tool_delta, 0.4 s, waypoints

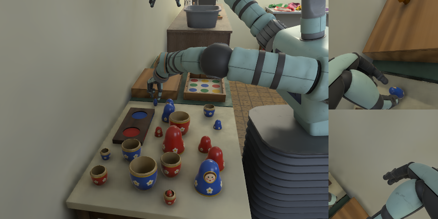R 3 104 981, 0 100 0, -100 0 1, 81, tips 13 -10 103, 18 89 104, 3 90 105. L -46 466 939, 0 100 0, 70 0 -71, 14, tips 13 -21 104, 13 -58 106, 5 -37 62. Base. Camera 508, -1 49 87, 100 1 0

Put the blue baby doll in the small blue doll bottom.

R500500500500500500500 L500500510500500500499t500500500i500500500m500500499 B500500500
